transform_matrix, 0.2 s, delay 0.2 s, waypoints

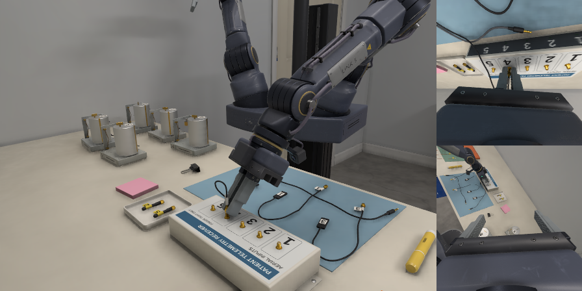R 388 -205 471, 68 43 -59, 71 -58 40, 110. L 690 235 59, 52 -24 -82, 42 91 0, 7. Camera 1085 553 346, -72 -62 -32, -65 76 -4
right matrix: 0.170 0.714 0.679 0.388 0.693 -0.577 0.433 -0.205 0.701 0.397 -0.593 0.471; gripper: 0.110
left matrix: -0.744 0.416 0.523 0.690 0.343 0.909 -0.236 0.235 -0.573 0.004 -0.819 0.059; gripper: 0.007

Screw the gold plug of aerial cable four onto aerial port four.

right matrix: 0.169 0.714 0.680 0.388 0.693 -0.577 0.433 -0.204 0.701 0.398 -0.592 0.470
left matrix: -0.744 0.415 0.523 0.690 0.342 0.910 -0.235 0.235 -0.573 0.004 -0.819 0.055; gripper: 0.000
